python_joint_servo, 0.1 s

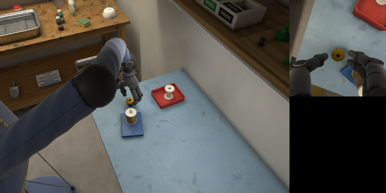R joints 121 -7 -115 90 -61 31 -120, 704 257 65, 0 0 -100, 61 -79 0, 58, tips 0 -41 177, 15 39 178, -15 40 178. Torso joints 555. Base. Camera 612 -594 1017, 14 66 -74, 98 -20 1
arm.servo_j([2.115, -0.117, -2.013, 1.563, -1.064, 0.533, -2.097])
arm.gripper.move(0.058)
arm.move_thumb(0.000, -0.041, 0.177)
arm.move_index(0.015, 0.039, 0.178)
arm.move_middle(-0.015, 0.040, 0.178)
torso.move(0.555)
base.move(0.000, 0.000, 0.000)

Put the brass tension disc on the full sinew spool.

arm.servo_j([2.099, -0.118, -2.020, 1.568, -1.055, 0.513, -2.091])
arm.gripper.move(0.056)
arm.move_thumb(0.000, -0.040, 0.177)
arm.move_middle(-0.015, 0.038, 0.178)
